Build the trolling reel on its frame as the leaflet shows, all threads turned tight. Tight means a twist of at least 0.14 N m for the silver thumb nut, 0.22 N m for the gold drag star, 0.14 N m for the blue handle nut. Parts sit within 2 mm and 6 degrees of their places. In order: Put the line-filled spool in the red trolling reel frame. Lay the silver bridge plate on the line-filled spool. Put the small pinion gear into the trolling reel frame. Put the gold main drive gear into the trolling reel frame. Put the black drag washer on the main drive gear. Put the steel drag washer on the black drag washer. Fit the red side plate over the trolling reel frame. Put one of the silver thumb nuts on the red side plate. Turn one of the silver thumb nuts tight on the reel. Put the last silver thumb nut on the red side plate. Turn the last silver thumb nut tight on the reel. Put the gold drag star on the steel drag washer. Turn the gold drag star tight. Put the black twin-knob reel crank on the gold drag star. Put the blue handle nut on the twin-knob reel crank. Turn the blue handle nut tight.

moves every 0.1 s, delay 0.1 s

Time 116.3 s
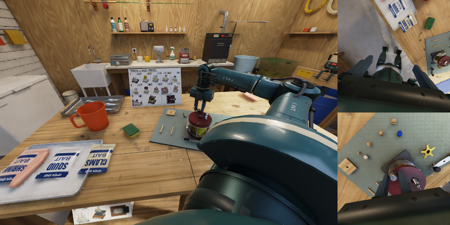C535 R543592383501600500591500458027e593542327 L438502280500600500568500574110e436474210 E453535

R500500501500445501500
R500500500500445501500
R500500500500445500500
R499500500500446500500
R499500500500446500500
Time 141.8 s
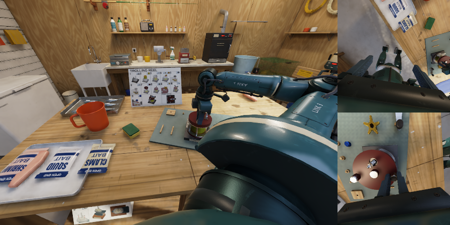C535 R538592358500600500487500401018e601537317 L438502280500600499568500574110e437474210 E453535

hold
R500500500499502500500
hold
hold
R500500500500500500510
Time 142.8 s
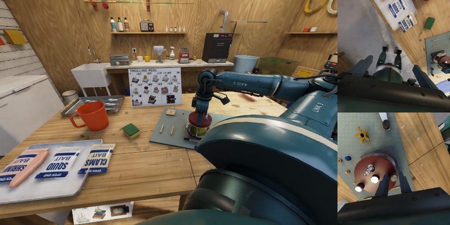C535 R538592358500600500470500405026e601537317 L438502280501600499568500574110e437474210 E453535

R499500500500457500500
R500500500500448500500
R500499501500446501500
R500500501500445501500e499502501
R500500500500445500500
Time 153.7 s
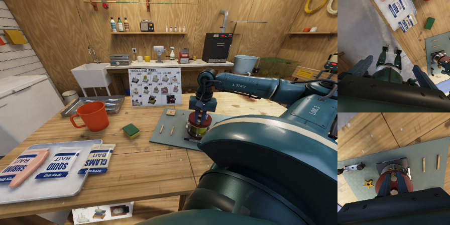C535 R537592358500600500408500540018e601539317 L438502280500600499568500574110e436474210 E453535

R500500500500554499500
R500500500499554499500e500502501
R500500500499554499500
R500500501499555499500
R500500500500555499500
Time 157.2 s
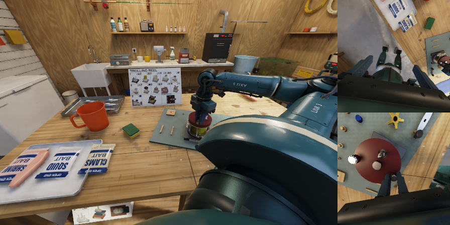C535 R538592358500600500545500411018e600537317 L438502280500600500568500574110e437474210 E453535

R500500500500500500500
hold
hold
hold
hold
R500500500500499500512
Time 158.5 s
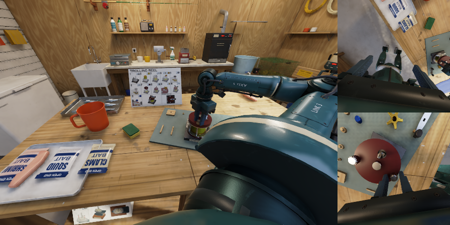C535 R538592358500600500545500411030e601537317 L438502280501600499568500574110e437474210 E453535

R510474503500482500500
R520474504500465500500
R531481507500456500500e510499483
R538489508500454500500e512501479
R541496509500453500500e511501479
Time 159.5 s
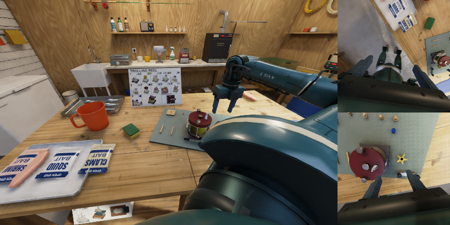C535 R567582365500600500598500518068e608537302 L438502280501600500568500574110e437474210 E453535

R516536503501453501500e503506493
R508540501501453500500e502506496
R503540500501454500500e500506501
R500538500500458500500
R499530500500472500500
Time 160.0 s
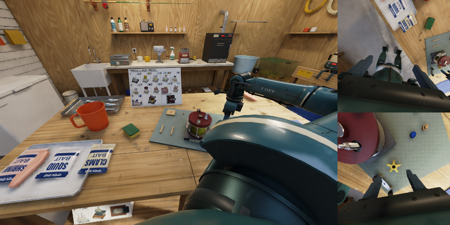C535 R575602366500600500544500590068e609540300 L438502280501600500568500574110e437474210 E453535

R500521500500486500500
R501510500500495500500
hold
hold
hold
R501506500500499500500
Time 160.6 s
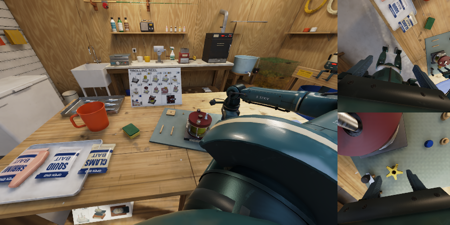C535 R575610367501600500525500597068e609540301 L438502280501600500568500574110e437474210 E453535

R502512500500498500500
R501514500501498501500
R500512500
R500506500500499500500
R500502500
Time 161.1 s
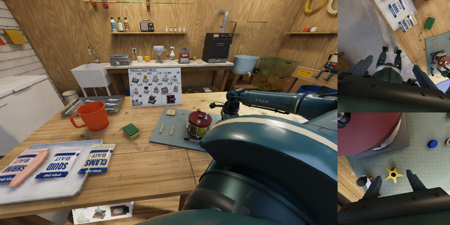C535 R576615367500600500523500597068e608540302 L438502280500600500568500574110e437474210 E453535

hold
R500500500500500500460
R500500500500500500460
R500500500500500500460
R500500500500500500460
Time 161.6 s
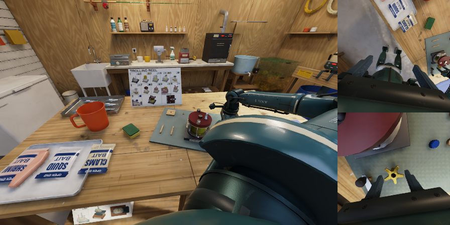C535 R576616367500600500522500598054e608540302 L438502280500600500568500574110e437474210 E453535

R500500500500500500490
R500500500500500500490
R500500500500500500490
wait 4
R500491500
R500480500500498500500e502502495
R500468500500490500500
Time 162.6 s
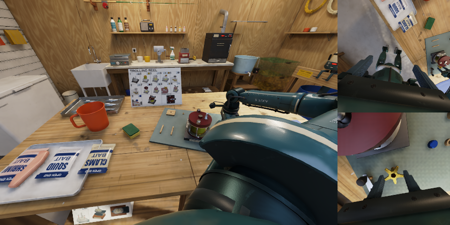C535 R576612366500600500521500598052e609540301 L438502280501600499568500574110e437474210 E453535

R499460501500480500500
R495454501500468500500
R489453501500458500500e499499503
R481455502500453500500e496503512
R472459503500453500500
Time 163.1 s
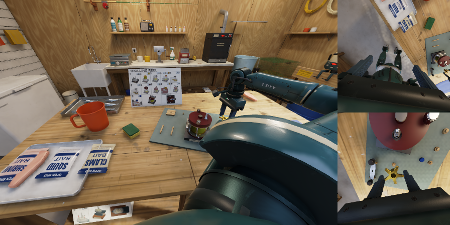C535 R573591367500600501469499595052e609539300 L438502280500600499568500574110e437474210 E453535

R464465504500453500500
R460471504499453500500e487496528
R460480504499457500500
R464489504500463500500
R477501503500475501500
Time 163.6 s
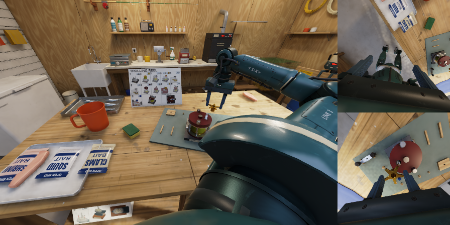C535 R552575369500600500407500536052e602539316 L438502280500600500568500574110e437474210 E453535

R491511501500488501500
R498510500500496500500
R500504500500499500500
hold
hold
hold
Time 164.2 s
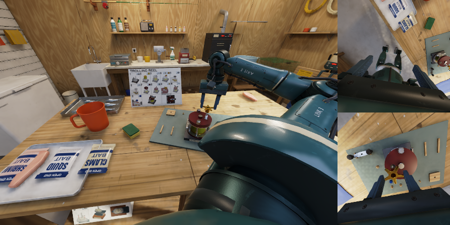C535 R549578369500600500403500525052e601539317 L438502280500600499568500574110e437474210 E453535

R501502500
R502504500
R502505500
R501505500
R500505500
R500505500
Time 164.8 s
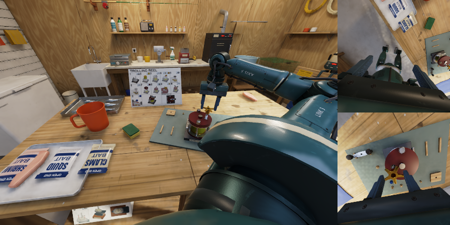C535 R550580369500600500403500525052e601539316 L438502280500600499568500574110e436474210 E453535

R500505500
R500506500
R500506500
R500505500
R500505500
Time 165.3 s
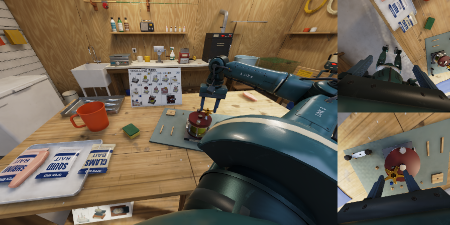C535 R550583369500600500403500525052e602539315 L438502280501600500568500574110e437474210 E453535

R500505500
R500506500
R500506500
R500505500
R500505500
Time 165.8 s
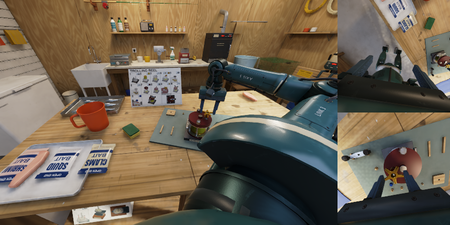C535 R550586369500600500403500525052e602539315 L438502280501600500568500574110e437474210 E453535

R500505500
R500505500
R500505500
R500505500
R500503500
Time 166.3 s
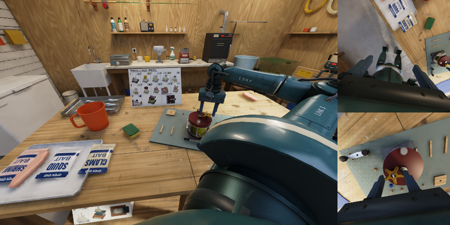C535 R550588369500600500403500525052e602538315 L438502280501600499568500574110e437474210 E453535

R500500500
hold
hold
hold
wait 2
R501500500500507500500
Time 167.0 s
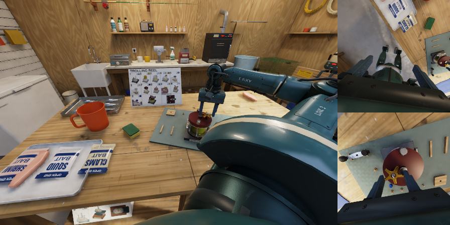C535 R550589369500600500403500525052e602538315 L438502280501600500568500574110e437474210 E453535

R502500499500525500500
R502501499500540500500
R502501499500546500500
R502502499500547500500
R502502499499548499500
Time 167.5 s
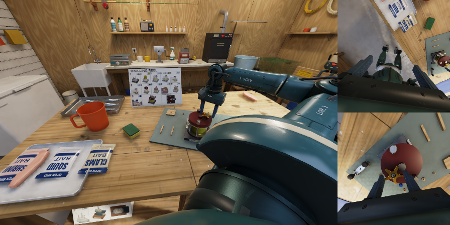C535 R550589369500600500433499574052e602537314 L438502280501600500568500574110e437474210 E453535

R502501498499548499500
R501501498500548499500
R501501498499547499500
R501501498499547500500
R501501498499547500500
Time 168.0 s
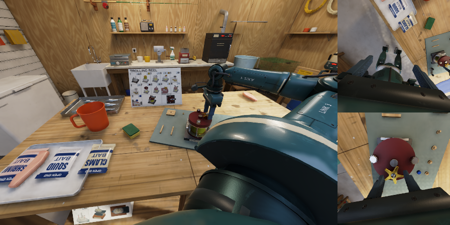C535 R551589368500600500505500600052e602535313 L438502280501600499568500574110e437474210 E453535

R500501498499548499500
R500501498499548499500
R500501499499547500500
R500501499499547500500
R500501499499547500500
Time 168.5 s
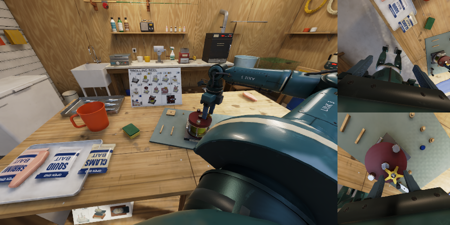C535 R550589368500600501579500561052e602532313 L438502280501600500568500574110e437474210 E453535

R499501499499548500500
R499501500499548500500
R500501500499547500500
R500501500500547499500
R500501500500548499500
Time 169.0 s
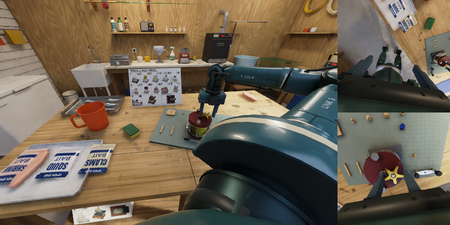C535 R549589367499600500596501471052e601529313 L438502280501600500568500574110e437474210 E453535

R500501501500548499500
R500501501499547499500
R500501501499547499500
R501501501499548499500
R501502501499548499500
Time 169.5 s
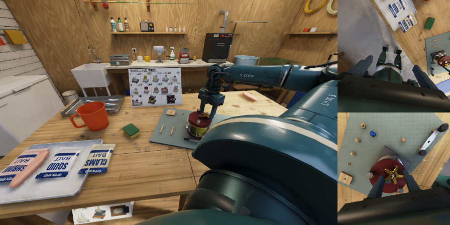C535 R549589368499600501547501412052e601527313 L438502280501600500568500574110e437474210 E453535

R501502501499547499500
R501501501499547499500
R502502501499547500500
R502502501499537500500
R501502500498519500500
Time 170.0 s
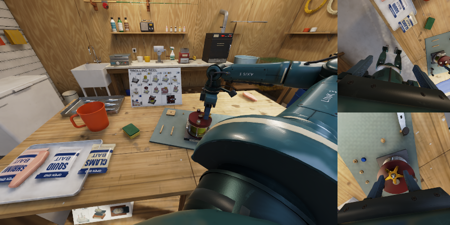C535 R549589369500600501463501407052e600524313 L438502280501600499568500574110e437474210 E453535

hold
hold
hold
R500500500500500500500
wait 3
R500500500500500500512
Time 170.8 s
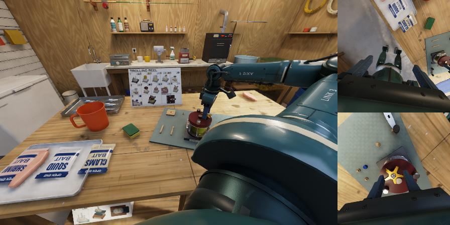C535 R549589369500600501448501415052e599523314 L438502280501600499568500574110e437474210 E453535

hold
hold
hold
R500500500499491500500
R500501499499471500500
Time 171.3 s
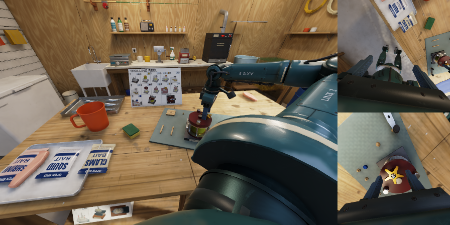C535 R549589369500600501449501414064e599523314 L438502280501600500568500574110e437474210 E453535

R500501498500455500500
R500501498500449500500
R501500498500448500500
R501500498500447501500e503506498
R501500498500447501500
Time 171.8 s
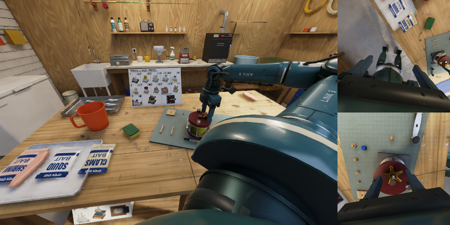C535 R549589368500600500520500402064e600524314 L438502280501600500568500574110e437474210 E453535

R501500499500447500500
R501500499500447500500
R501500499500448501500
R502500499500448501500e503505498
R502500500501447501500
